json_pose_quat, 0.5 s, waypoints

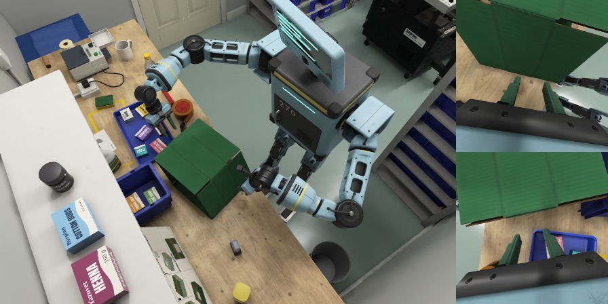R 510 -369 163, -6 47 -88, 99 13 0, 45. L 430 40 128, 10 -44 -89, -99 -15 -4, 45. Base. Camera 824 422 1398, -31 -37 -87, -75 67 -2
{"right": {"position": [0.510, -0.369, 0.163], "rotation": [0.183, -0.639, -0.730, -0.160], "gripper": 0.045}, "left": {"position": [0.430, 0.040, 0.128], "rotation": [0.138, 0.733, -0.639, 0.188], "gripper": 0.045}, "base": [0.000, 0.000, 0.000]}

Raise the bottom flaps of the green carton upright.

{"right": {"position": [0.470, -0.316, 0.256], "rotation": [0.163, -0.671, -0.707, -0.153], "gripper": 0.054}, "left": {"position": [0.350, -0.004, 0.190], "rotation": [-0.008, 0.680, -0.650, 0.340], "gripper": 0.054}}
